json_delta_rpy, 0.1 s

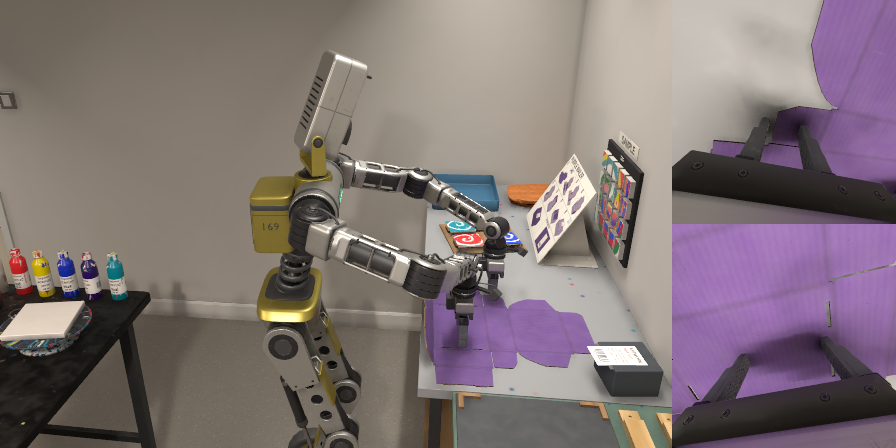R 439 -103 15, 1 0 -100, -6 -100 0, 99. L 556 108 15, -1 -10 -99, -6 -99 10, 40. Base. Camera 219 -1530 961, -7 91 -40, 100 7 -3

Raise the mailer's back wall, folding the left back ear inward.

{"right": {"grip": 0.91}, "left": {"position": {"x": -0.9, "y": -3.4, "z": -0.5}}}
